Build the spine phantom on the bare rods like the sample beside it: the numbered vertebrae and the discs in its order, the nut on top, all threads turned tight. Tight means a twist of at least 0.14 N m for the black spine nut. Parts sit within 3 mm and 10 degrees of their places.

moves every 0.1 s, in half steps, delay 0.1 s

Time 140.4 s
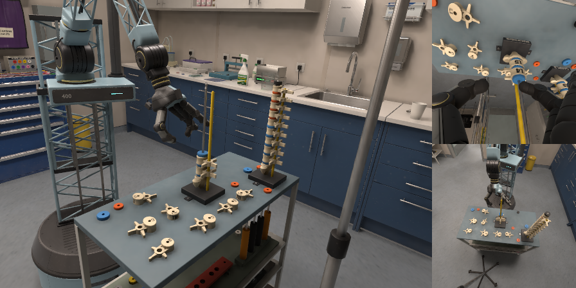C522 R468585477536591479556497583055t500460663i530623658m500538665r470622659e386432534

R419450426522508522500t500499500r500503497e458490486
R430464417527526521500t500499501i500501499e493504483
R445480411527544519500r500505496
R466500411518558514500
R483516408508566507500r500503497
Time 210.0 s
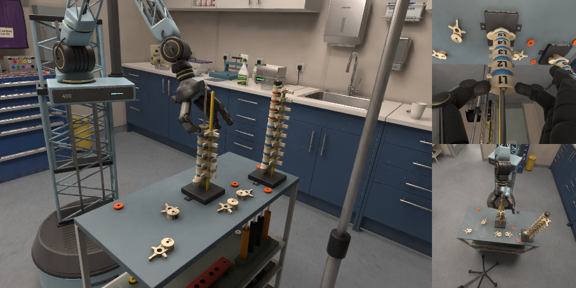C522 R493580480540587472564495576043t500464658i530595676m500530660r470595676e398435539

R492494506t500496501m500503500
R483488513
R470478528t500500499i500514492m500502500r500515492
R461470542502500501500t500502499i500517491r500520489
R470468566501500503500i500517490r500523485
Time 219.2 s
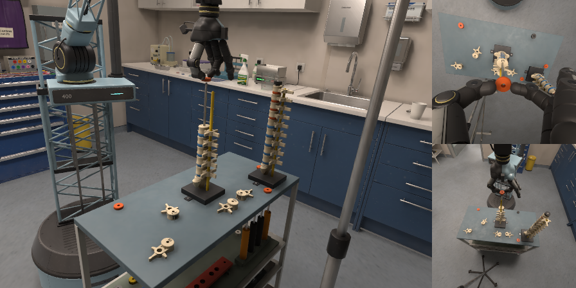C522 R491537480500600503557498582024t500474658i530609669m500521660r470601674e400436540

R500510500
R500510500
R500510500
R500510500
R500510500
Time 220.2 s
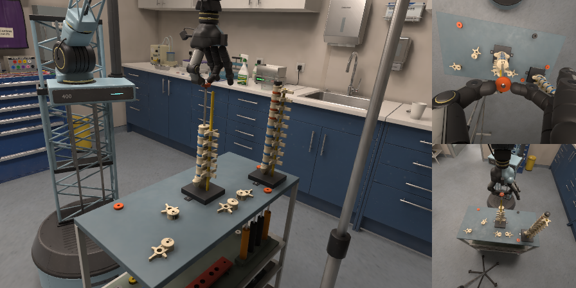C522 R491541480500600503557498582024t500474658i530609669m500521660r470601674e401436539

R500512500499500497500
R500526500
R497534501496500492500
R499534502492500487500
R497530503488500484500
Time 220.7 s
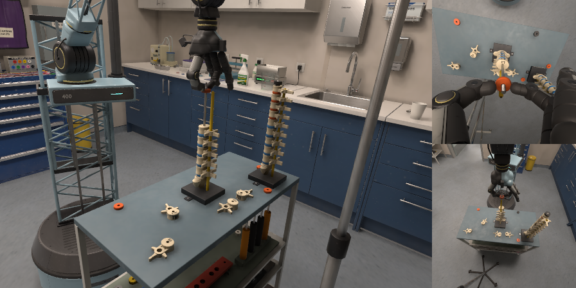C522 R491548480505600500557497582024t500474658i530609669m500521660r470601674e399436540

R497526501488500484500
R497526501488500484500
R497528501488500484500
R497526501488502484500
R497528501488502484500
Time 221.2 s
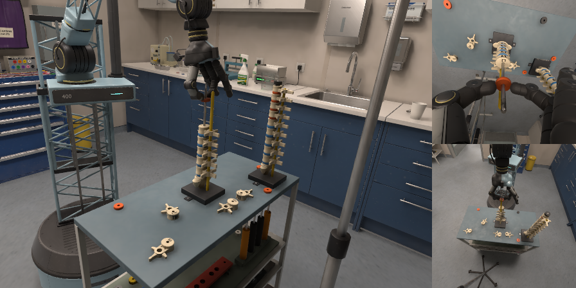C522 R491555480519598490557498582024t500474658i530609669m500521660r470601674e394432543

R497528501488500484500
R497526501488500484500
R497526501489500482500
R497528501490500484500
R497534501490500484500
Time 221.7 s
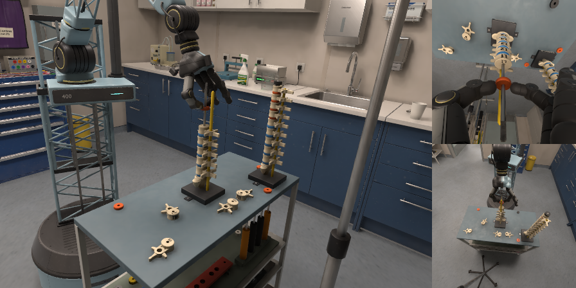C522 R491562481533593481556497582024t500474658i530609669m500521660r470601674e391430545

R497538501492500487500
R497546501
R498546499
R500538500
R500524500
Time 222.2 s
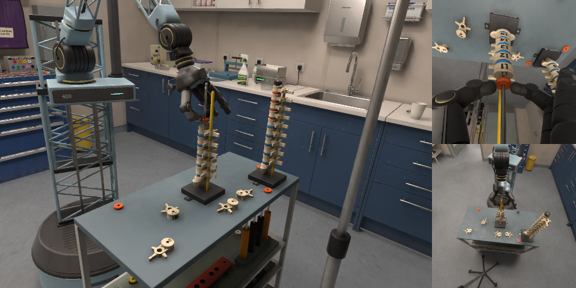C522 R491573481538590477556497583024t500474658i530609669m500521660r470601674e394432542

hold
hold
hold
hold
hold
R500502500t500503499i500501499m500496499
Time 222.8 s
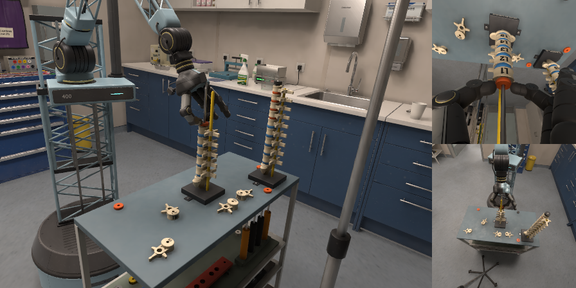C522 R491574481538590477556497583024t500474658i530609669m500521660r470601674e395433542

Rt500501500m500499500
R498502499t500499500i500501500m500501500
R498502499i500502499
Rt500498500m500502500
R497498501t500496500i500507495m500505500r500510494
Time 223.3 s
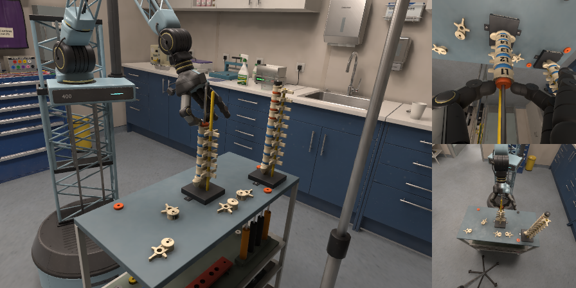C522 R491574481538590477556497583025t500474658i530609669m500522660r470601674e395433541

R491494508t500493500i500510492m500508500r500516490
R481486513t500491500m500510500r500516489
R464474520t500492501i500509493m500509501r500513490
R447460527i500507494r500510493
R435440538e434456556
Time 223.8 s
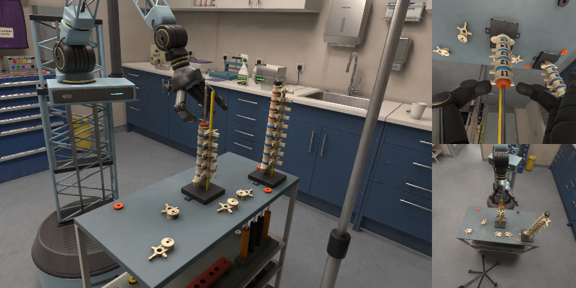C522 R484570484538590477556497583046t500464659i530622660m500534661r470621660e388428546

R432424547i500503497r500504497e420452571
R442408555501502503500t500499500
R459402556501506503500
R486410550501516503500
R507424544501526503500
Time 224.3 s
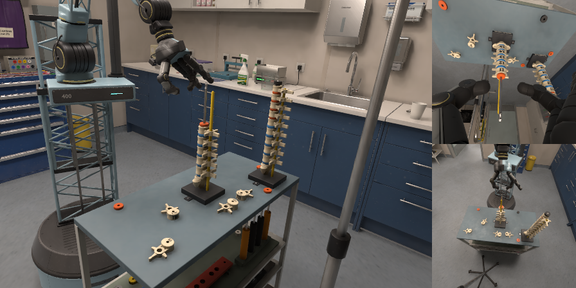C522 R472548498537590475560497580049t500463659i530624657m500535661r470625657e369418565

R524440535501532503500
R537450529501536503500
R546460521502540501500
R559472513502544501500
R572482506500548500500
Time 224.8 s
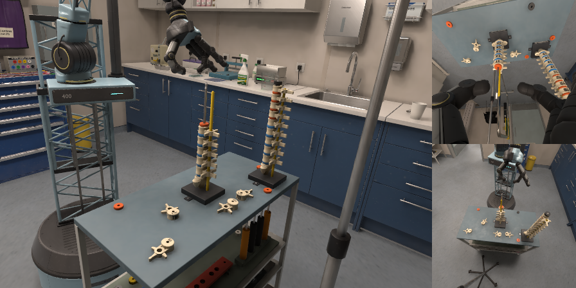C522 R481535504526590466583496556049t500463659i530624657m500535661r470625657e372418570

R581498497499552502500
R587516486499556502500
R584534475500558500500
R576548466500556500500
R567558461498554499500e616564472
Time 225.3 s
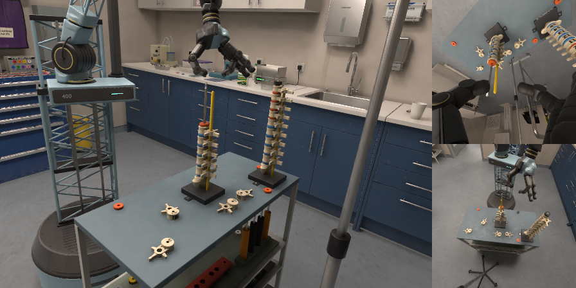C522 R502540499506591458600498509049t500463659i530624657m500535661r470625657e401429567

R558566456499556497500
R551572451499556497500e604578458
R544576449498556499500e598584456
R536580448498554499500
R529584448498554499500e585594452
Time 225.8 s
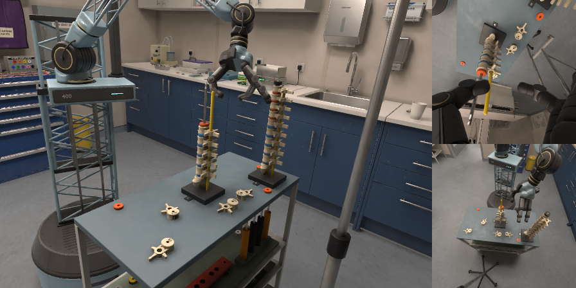C522 R514558487485590460592497460049t500463659i530624657m500535661r470625657e428450556

R525586449498556499500e575600442
R522588446501556498500
R518590445501556498500
R513594447501556498500
R509600446501554496500
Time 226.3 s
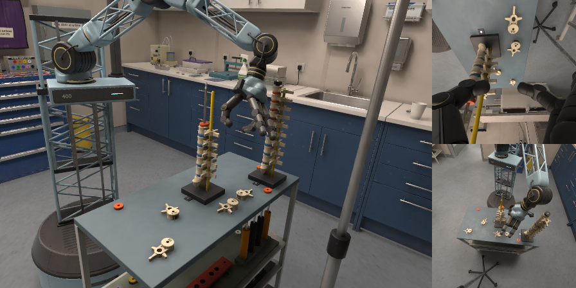C522 R519581474467590472560497420049t500463659i530624657m500535661r470625657e446478542

R505606445502546492500
R500612448503532490500
R496614453503518490500
R495616456503506490500
R497610465502500492500
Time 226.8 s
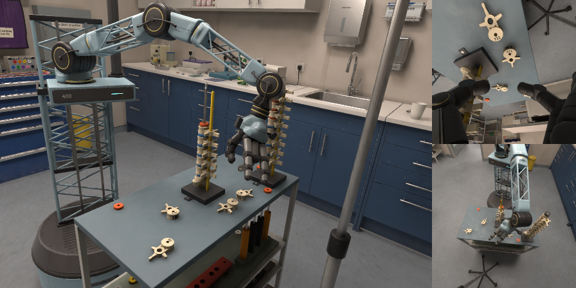C522 R520610461467593483537496407049t500463659i530624657m500535661r470625657e451502529

R495596475
R498574487
R498548493
R499526497
R500510500
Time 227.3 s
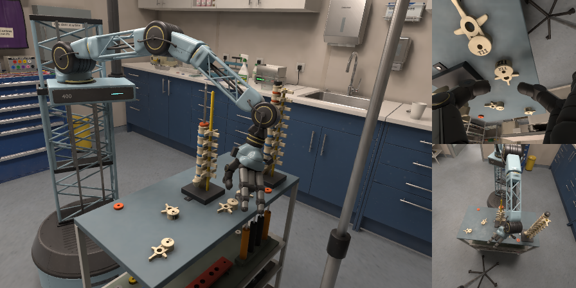C522 R519627457468593484537496407049t500463659i530624657m500535661r470625657e453514525

hold
hold
hold
R500514500
R500528500
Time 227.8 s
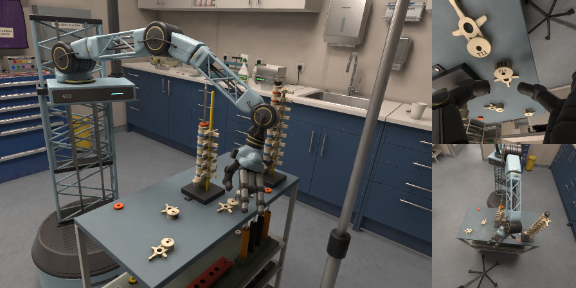C522 R519628457469594483538496407049t500463659i530624657m500535661r470625657e453514525

R498542499
R500544500
R497538501
R500524500
R500508500
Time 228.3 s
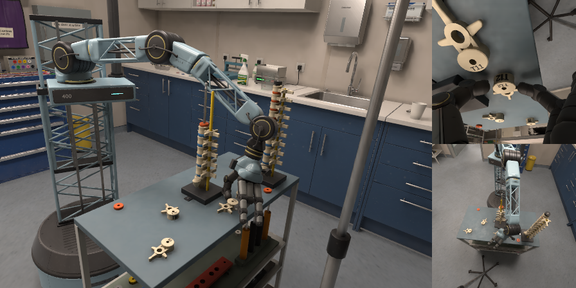C522 R519638458469594484538496407049t500463659i530624657m500535661r470625657e454521524

hold
R500500500
hold
Rt500502499m500499499
Rt500505499m500495499
Rt500508499m500492499
Rt500501499m500500499
Rt500504499i500497503m500495499r500497502
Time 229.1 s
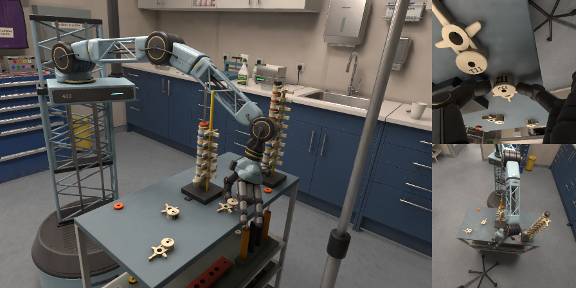C522 R519638458469594483538496407039t500467658i530624657m500530660r470625657e454521524

Rt500504498i500493506m500493497r500493506
Rt500505499i500493506m500492498r500493506
R500496500i500492506r500492506
R500490500i500492506r500492506
R500480500t500504499i500492506m500493498r500492506
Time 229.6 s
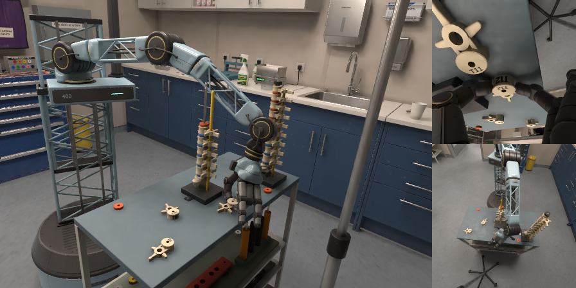C522 R519638458469594483538496407037t500469658i530616664m500528660r470615664e454521524

R498470499i500492505r500492505
R498460499i500492505r500492505
R500458500t500505498i500492505r500492505
R500466500i500492505r500492505
R500480500i500493504r500493504
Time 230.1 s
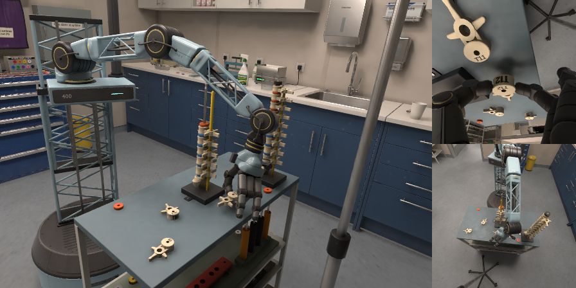C522 R519629458469594483538496407036t500469658i530604672m500528660r470604672e453514525

R500490500
hold
hold
Ri500498501r500499500
R498496499
R498486499
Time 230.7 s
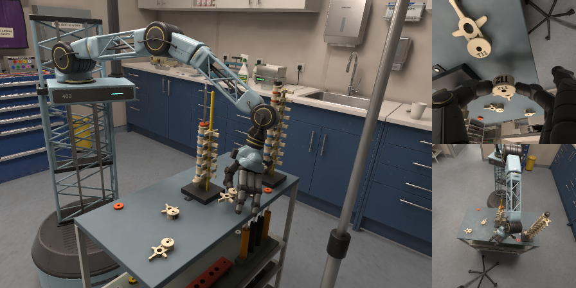C522 R519628458469594483538496407036t500469658i530598675m500528660r470597675e453514525

R500470500r500497501
R500440500501500498500
R502412501501500496500
R502388501502496494500
R504380501504492493500
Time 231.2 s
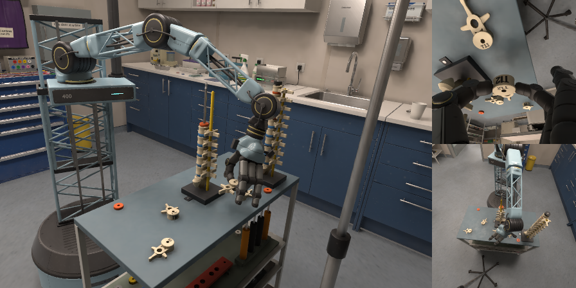C522 R519614458471594484538496408036t500469658i530597676m500528660r470595676e450501526

R506378502504480493500
R505378504505468491500
R507380504505456491500
R507382504507452492500
R506386502506450496500
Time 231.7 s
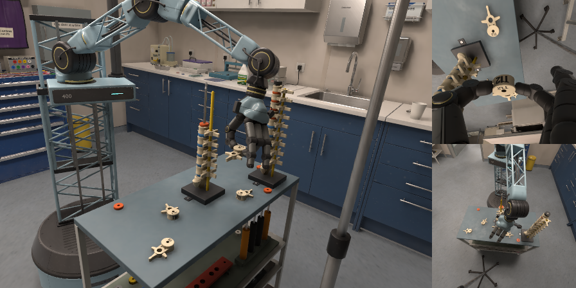C522 R521583459483597481561496421036t500469658i530597676m500528660r470595676e439477529

R508386502505448497500
R506386506503448499500
R503388505500448500500
R494388506499446502500
R486390510497446503500
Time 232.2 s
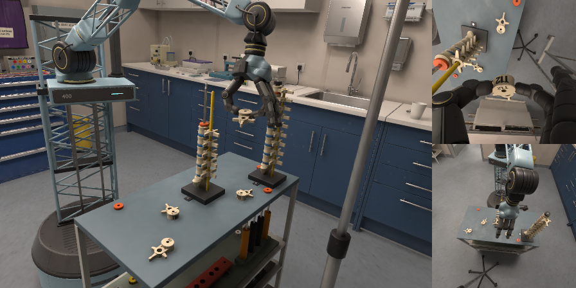C522 R522554460493597478590496456036t500469658i530597676m500528660r470595676e428462530

R472394516493446502500
R459402523493444502500e418418520
R444414530491446501500e402414519
R435430532489448501500
R430448541490450499500
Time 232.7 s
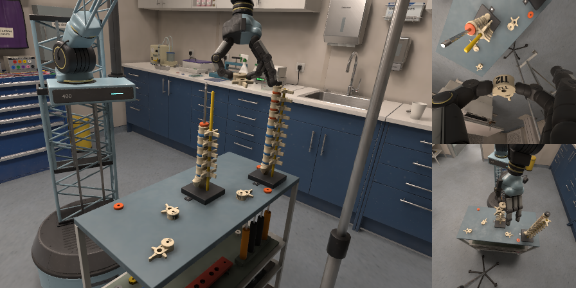C522 R513530465504596471600497504036t500469658i530597676m500528660r470595676e406441536

R426462548492450499500
R423486549492452498500
R428512546492454498500
R443538538494462498500
R464558526498474499500
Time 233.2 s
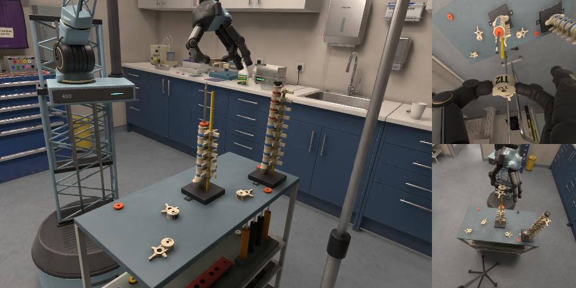C522 R495526477519593468588498547036t500469658i530597676m500528660r470595676e383426547

R483558513500486500500
R494544504500494500500
R497522501
R498508499
hold
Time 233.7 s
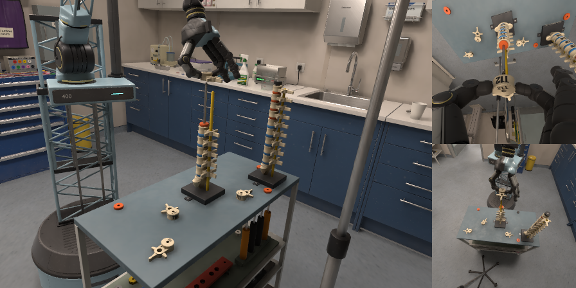C522 R492537480523592469583498555036t500469658i530597676m500528660r470595676e382426547

hold
R500500500
R500502500
R500506500
R500508500
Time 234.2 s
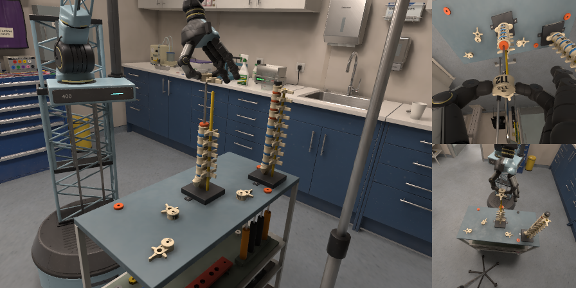C522 R492538479522592469584498555036t500469658i530597676m500528660r470595676e382426547

R500510500
R500510500
R500510500
R500508500
R500510500
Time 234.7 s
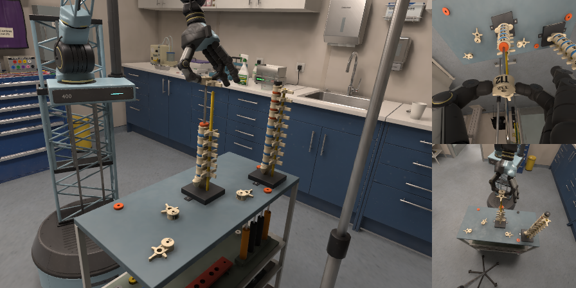C522 R492540479522592469584498555036t500469658i530597676m500528660r470595676e383426546

R500508500
hold
hold
hold
R499510502
R499524502
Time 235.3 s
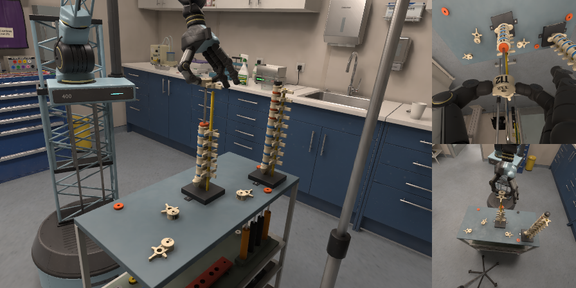C522 R492542479522592469584498555036t500469658i530597676m500528660r470595676e384427546

R500546500499500497500
R500562500495498496500
R498574499492498493500
R497576501488500492500
R499572502488500492500
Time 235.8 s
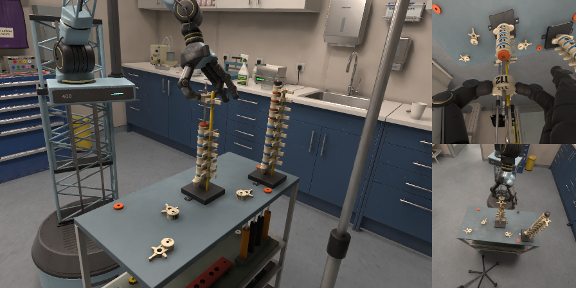C522 R492558479526590465583497555036t500469657i530597676m500528660r470595676e389429545

R499564502489500494500
R500552500
R498540499
R498528499
R499516502
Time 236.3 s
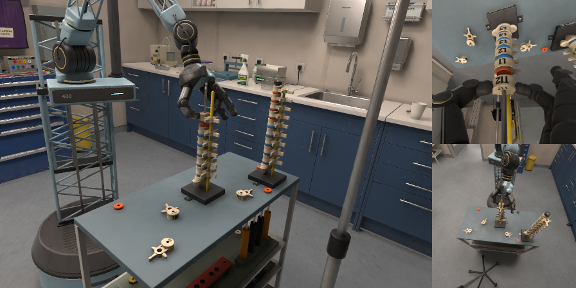C522 R492570479528587461583498555036t500469657i530597676m500529660r470595676e397432546

R500508500
R498504499
hold
hold
Rt500503500m500494498
R501500498t500501500m500498499
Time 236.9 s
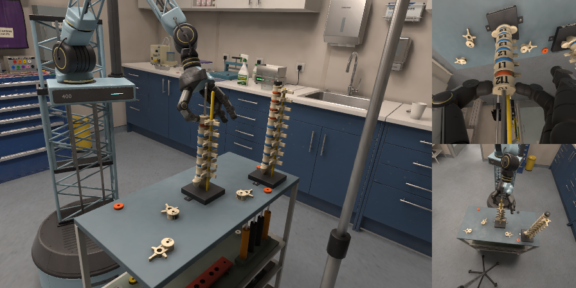C522 R492571479528587461583498555036t500469658i530597676m500529660r470595676e398433546

R501502498t500499500m500501500
hold
R497500501t500499499m500501500
R497498503t500499500m500501500
R493494508t500497500m500503500
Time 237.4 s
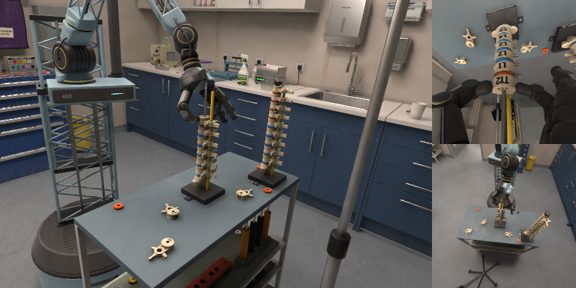C522 R492572479528587461583498555040t500467658i530597676m500531660r470595676e398433547

R488488517t500496500m500503500
R475476532502500501500t500497500i500505497r500505497
R459468542506500502500i500515491r500516491
R433470533509500505500i500520487r500520488
R411478515512500508500i500516489r500519488e430472503
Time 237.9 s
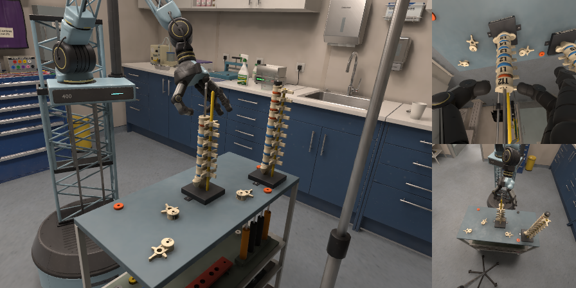C522 R483566487527589463583497555046t500464658i530610668m500533660r470608669e389427551

R404492492517498512500i500513490r500512492e441480494
R406506474520498515500i500509493r500509494e460490487
R413516464520494515500r500507495e475498479
R425522459517488512500i500503497e481504467
R433524460515482511500r500502498e484508453
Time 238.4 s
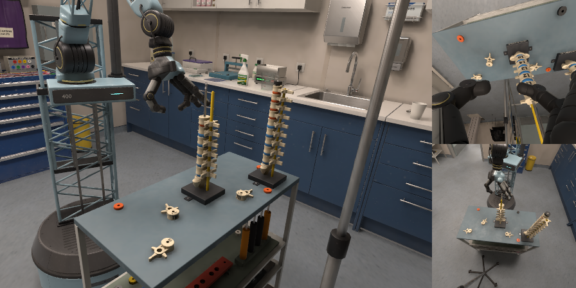C522 R460568482519596478581498559046t500464658i530623658m500534660r470624658e378424547

R437530454513480511500i500501499
R434542443510476509500r500502498
R427554434505474504500r500503497
R426564430499474497500
R429572433494478492500
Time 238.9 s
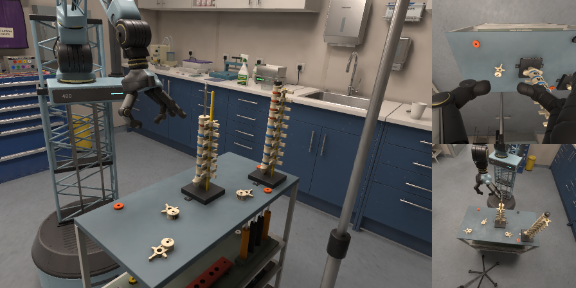C522 R443579468518598488566497575046t500464658i530625657m500534660r470622659e372429530

R436584439492486491500e480534426
R443594444e493542424
R453602451502498507500
R461606458512500521500
R471610465517500531500
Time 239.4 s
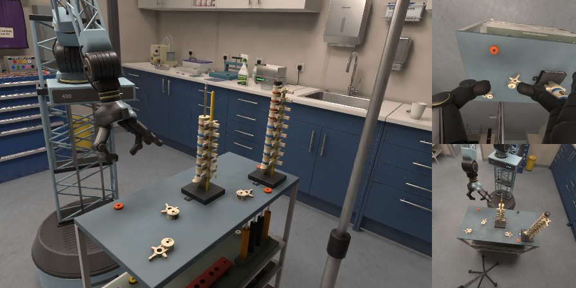C522 R429604454516598491561498579046t500464658i530625657m500534660r470622659e373442509

R481610473519502533500
R488598484514502523500
R494582492506502513500
R497556497
R500534500
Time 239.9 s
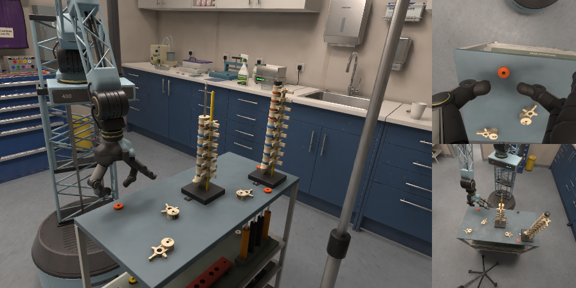C522 R425627450499600501562500579046t500464658i530624657m500534660r470622659e387460496

R500514500498500499500
hold
hold
hold
R500514500m500498500r500503497
R500528500t500503500m500496500
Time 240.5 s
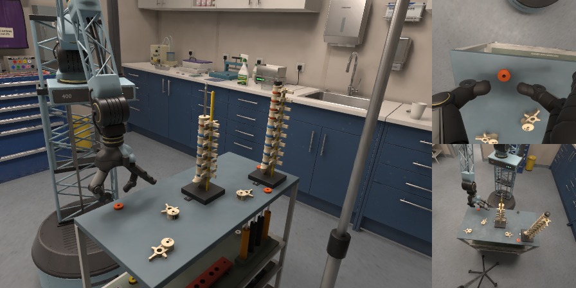C522 R425629450500600500562500579046t500464658i530625657m500533660r470622659e388461495

R502542501
R502542501t500503500r500503497
R499536502t500503500m500498499
R498522499t500502500m500499500r500505496
R498510499
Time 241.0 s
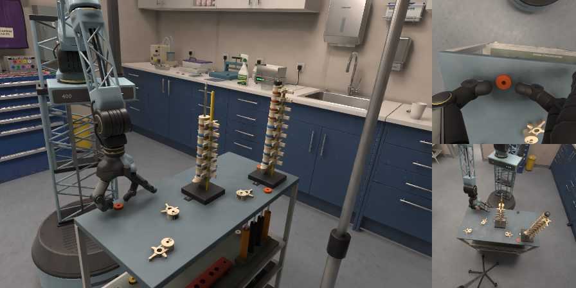C522 R425638450499600500561500579039t500468658i530624657m500529660r470621660e391468491

Rr500503497
R500500500
hold
Rt500502500m500498500
Rt500505500m500495500
Rt500508500m500491500
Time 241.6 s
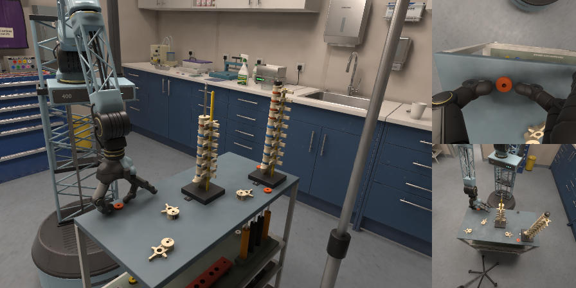C522 R425639450500600500561500579036t500469658i530624657m500528660r470625657e391468491

Rt500511500m500489500
Rt500509500m500495500
Rt500497499m500498499
Rt500498498i500496503m500495497r500496503
Ri500493506m500494497r500493506
